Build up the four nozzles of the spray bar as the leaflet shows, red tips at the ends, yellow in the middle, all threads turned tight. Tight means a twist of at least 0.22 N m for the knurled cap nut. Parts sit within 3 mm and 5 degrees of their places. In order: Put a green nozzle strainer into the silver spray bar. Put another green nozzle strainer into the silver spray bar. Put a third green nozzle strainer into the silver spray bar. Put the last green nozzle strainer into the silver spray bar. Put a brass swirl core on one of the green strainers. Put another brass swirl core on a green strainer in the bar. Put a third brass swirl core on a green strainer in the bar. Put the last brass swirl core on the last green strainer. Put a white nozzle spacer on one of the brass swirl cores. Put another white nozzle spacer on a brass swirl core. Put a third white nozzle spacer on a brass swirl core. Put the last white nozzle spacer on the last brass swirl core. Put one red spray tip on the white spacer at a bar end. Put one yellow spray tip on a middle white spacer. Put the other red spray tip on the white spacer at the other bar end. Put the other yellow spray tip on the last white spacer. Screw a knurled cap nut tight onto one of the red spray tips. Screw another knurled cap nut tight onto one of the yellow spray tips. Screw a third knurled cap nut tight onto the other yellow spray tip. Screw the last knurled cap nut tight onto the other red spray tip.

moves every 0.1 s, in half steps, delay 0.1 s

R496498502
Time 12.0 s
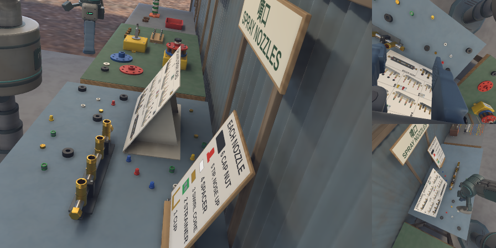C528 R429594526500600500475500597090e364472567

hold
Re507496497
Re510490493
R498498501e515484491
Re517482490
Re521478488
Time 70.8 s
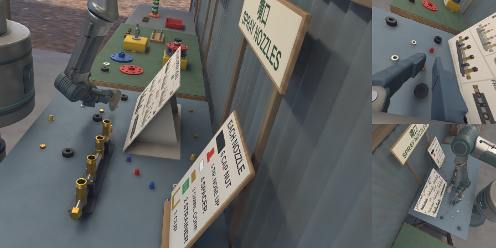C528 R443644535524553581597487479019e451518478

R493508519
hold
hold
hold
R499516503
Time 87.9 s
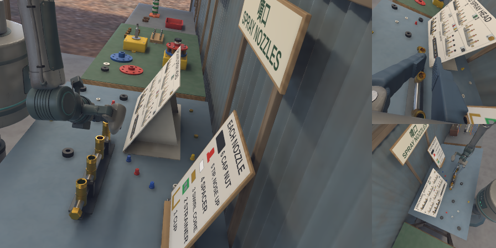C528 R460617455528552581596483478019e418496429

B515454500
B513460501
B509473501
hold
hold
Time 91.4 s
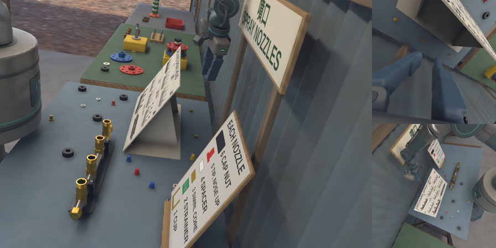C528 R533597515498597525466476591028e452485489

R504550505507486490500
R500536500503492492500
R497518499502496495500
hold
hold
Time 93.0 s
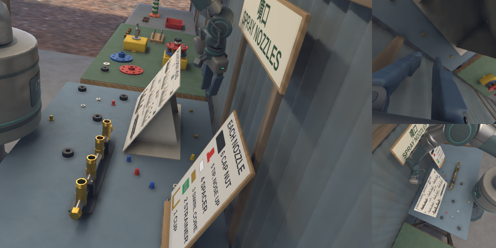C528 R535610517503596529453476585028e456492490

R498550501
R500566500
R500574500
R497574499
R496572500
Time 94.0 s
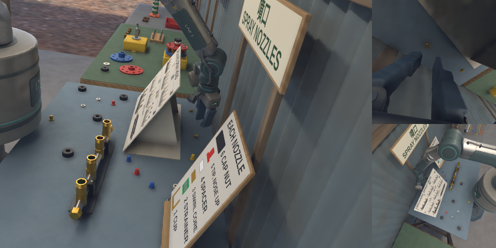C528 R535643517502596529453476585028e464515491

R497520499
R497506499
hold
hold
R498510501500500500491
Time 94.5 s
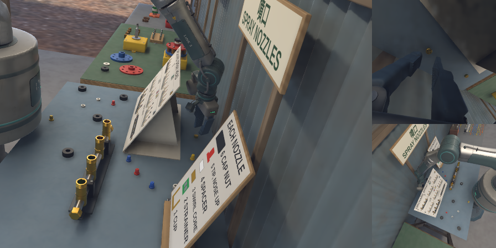C528 R535649517503596529453476585028e465520491

R496522502
R496530500
R497526499
R497522499
R498516501
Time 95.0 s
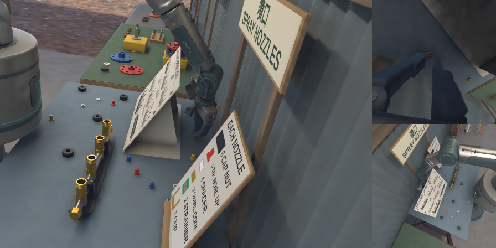C528 R535654517503596529453476585019e466525491

R498512501
R498508501
hold
hold
hold
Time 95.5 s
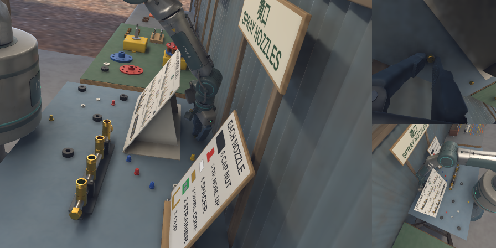C528 R535658517503596529453476585019e466528491

R498500501
hold
hold
hold
R498498501
R498496501
R498496501500500500492
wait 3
R497498499500500500495
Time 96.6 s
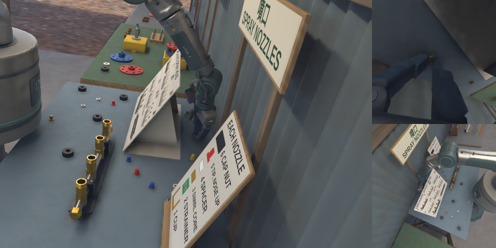C528 R535658517502596529453476585014e466528491

hold
hold
hold
R495506504500500500510
hold
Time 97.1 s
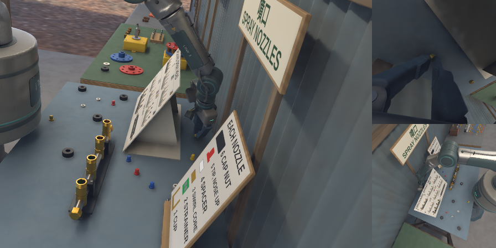C528 R536656516502596529453476585009e466527491

hold
hold
hold
R496488500
R496480500
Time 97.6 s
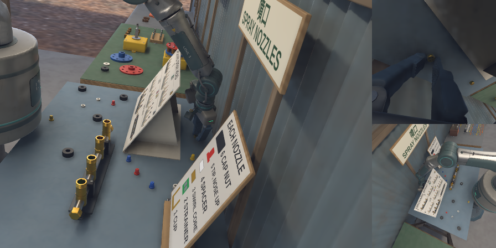C528 R535658517502596529453476585019e466528491

R498468501
R498462501
R500460500
R496470500
R496482500
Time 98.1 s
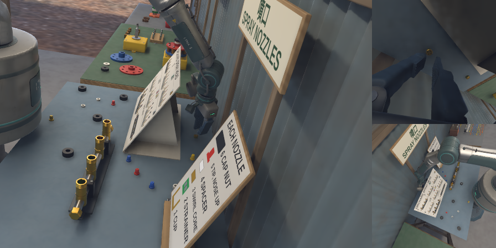C528 R535650517503596529453476585019e465522491

hold
hold
hold
R497510499
R497522499
R497530499
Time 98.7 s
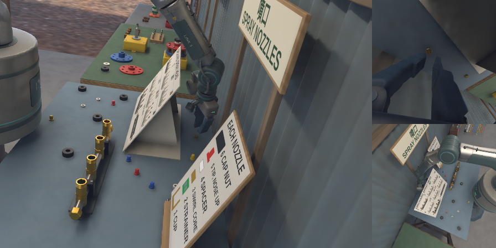C528 R535649517502596529453476585019e465521491

R498528501
R498522501
R496516502
R497510499
R497508499
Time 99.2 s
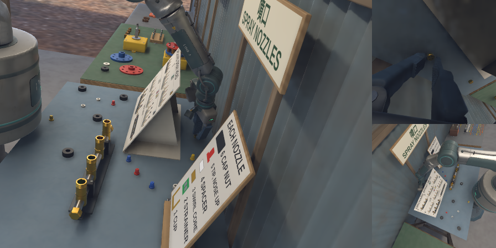C528 R535656517502596529453476585019e466527491

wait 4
R498496501
hold
R498496501500500500491
hold
hold
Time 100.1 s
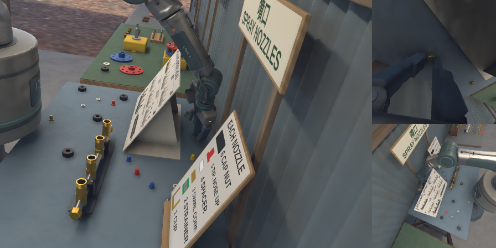C528 R535658517502596529453476585019e466528491

hold
hold
hold
R496482500499500498496
R496462500499500498505
R498438501
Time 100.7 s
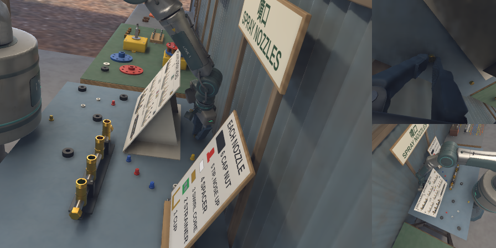C528 R535657517502596528453476585014e466527491

R498424501
R498416501
R496416502
R496416502
R498416501
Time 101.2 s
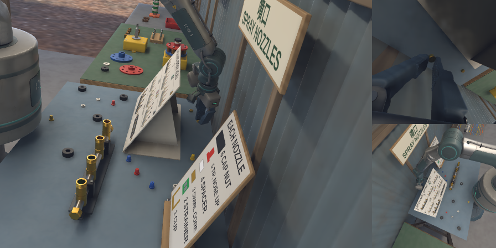C528 R535639517503596528453477585014e463511491

R497414499
R497414499
R497414499
R498416501
R496418502501498502500
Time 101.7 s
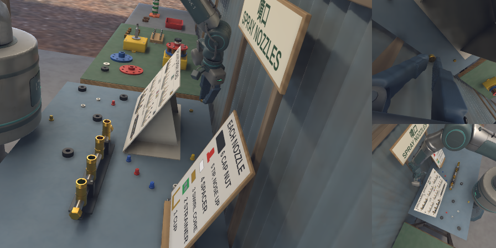C528 R535618517503596528453477585014e458496490

R496422502501496502500
R491424500500490500500
R484424499500486500500
R471422498500484500500
R459422497501482502500
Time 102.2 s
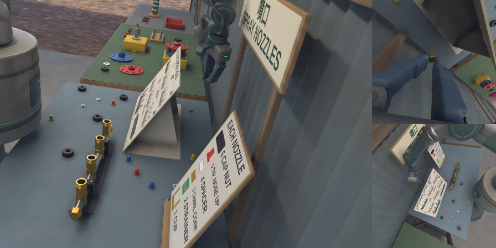C528 R534598517501596529448476582014e452485489

R434426495501478502500
R413434492501474502500
R393452488501470502500
R384470488499468503500
R380488487499468503500
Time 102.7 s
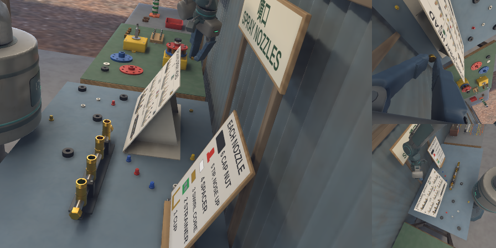C528 R517581515496596529433476570014e439468487

R378498488499466503500
R377504486501466502500
R377504486501464502500
R377508486499464503500
R380516487500464504500
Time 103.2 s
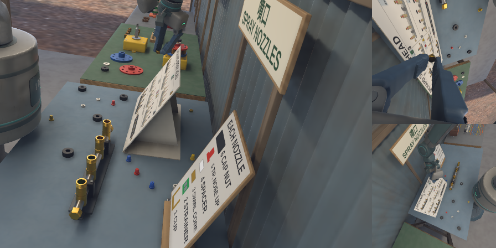C528 R486581512487596526415476547014e424455486

R384534488500464504500
R392550486499464503500
R406570488499466503500
R422584490501466502500
R444600493501466502500
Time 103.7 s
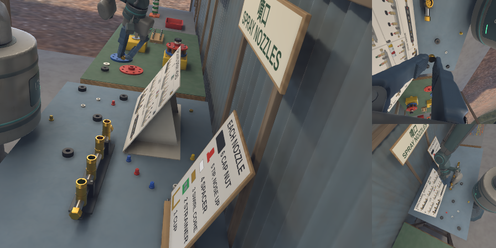C528 R459591508478595520405474519014e419452487

R463610495500466500500
R480614496498468501500
R489614496498470501500
R497614497500470500500
R497616497499472498500
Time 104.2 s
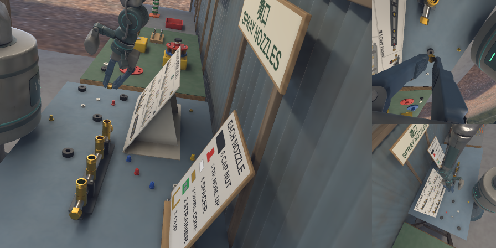C528 R450619507471595513404472491014e438468493

R497614497499474498500
R497608499499476498500
R499590498501480497500
R499566498501486497500
R497534499
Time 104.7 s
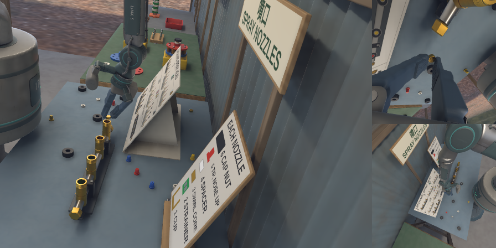C528 R450648507469595506409472469014e454493500

R497510499
R497498499500500500500
hold
R500498500
R500500500
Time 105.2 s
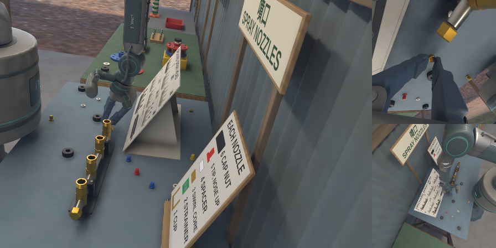C528 R450653507469595505410473467014e456497501

R498508501
R497518499
R497522499
R499518498
R498510501
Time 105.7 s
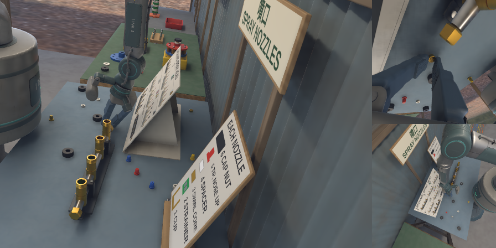C528 R450656507469595505410472467014e457500501

R498504501
hold
R499498498500500500510
R499498498500500500505
hold
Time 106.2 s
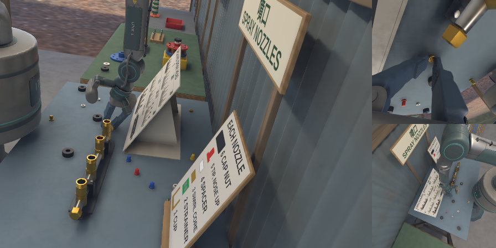C528 R450658507469595505410472467014e458502501

hold
hold
hold
R497482499497500499500
R497464499492500497500
R497450497484500494500
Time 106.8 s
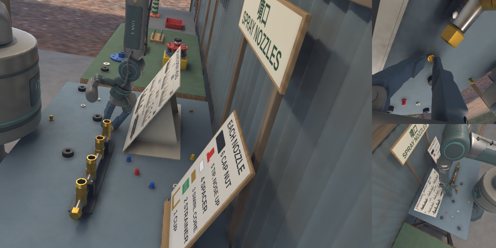C528 R450656506469595504410472467019e458501501

R496450495476500491500
R500450496471500489500
R500448496466500489500
R501444493461500487500
R499438489455500483500
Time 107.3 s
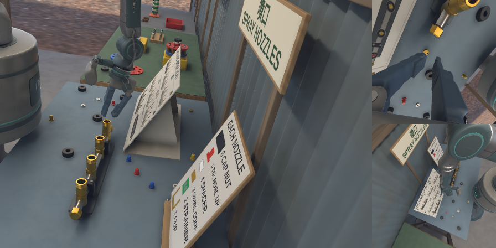C528 R450643506477596482407473474019e449489510

R500430487449498480500
R500432487444498480500
R502474486442498479500
R502524486440500479500
R501560488442498480500
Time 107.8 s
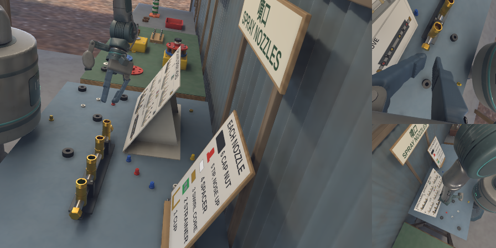C528 R450632503493580441403480483019e437484527

R500566491447498481500
R498558492458498484500
R498542492471498489500
R499522494487498495500
hold
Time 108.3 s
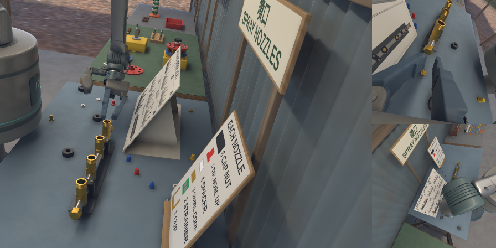C528 R451646501503553415401487489019e438516546

hold
R497498499500500500500
hold
hold
hold
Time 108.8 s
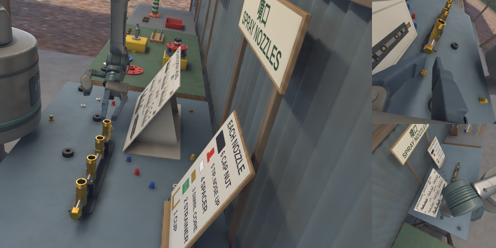C528 R451646501503553415401487489019e438518547

hold
R500498496
R500500496
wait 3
R500512496
R502526495
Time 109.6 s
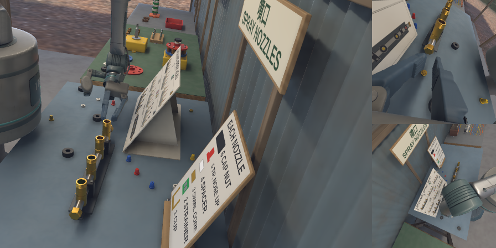C528 R451646501503553415401487489019e438518547

R500532496
R499528498
R499522498
R499518498
R499514498
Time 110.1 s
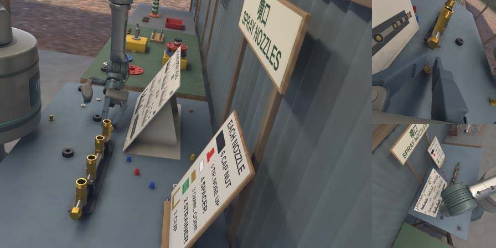C528 R451654501503552415401487489019e439525548

R499508498
R499504498
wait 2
R499498498
R499494498
hold
